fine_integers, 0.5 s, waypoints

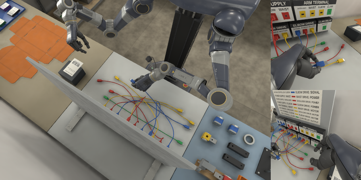R 415 -368 272, -1 62 -78, 96 23 17, 11, tips 15 28 124, 15 66 126, 7 44 74, -10 40 66, -21 39 60. L 376 -89 88, -6 -60 -80, -99 11 0, 3, tips 15 -34 124, 16 -60 125, 7 -45 63, -10 -42 56, -22 -42 51. Base. Camera 739 180 1056, -31 -23 -92, -54 84 -3
41471,-36774,27209,-15711,-21199,-7226,1147,1494,2837,12434,1477,6589,12573,657,4379,7408,-972,3989,6585,-2138,3872,5979,37562,-8851,8825,17374,-19332,5861,319,1507,-3414,12384,1636,-5951,12509,654,-4514,6309,-978,-4231,5612,-2196,-4162,5085,0,0,0

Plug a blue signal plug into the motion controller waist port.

41476,-36743,27234,-15716,-21204,-7218,1110,1509,2834,12432,1502,6540,12524,617,4306,7367,-979,4008,6542,-2118,3867,5983,45235,2234,17331,23391,-13649,7859,0,1683,-5041,11779,1845,-4411,11899,651,-4521,6307,-984,-4259,5582,-2166,-4169,5068,20,-3,-1
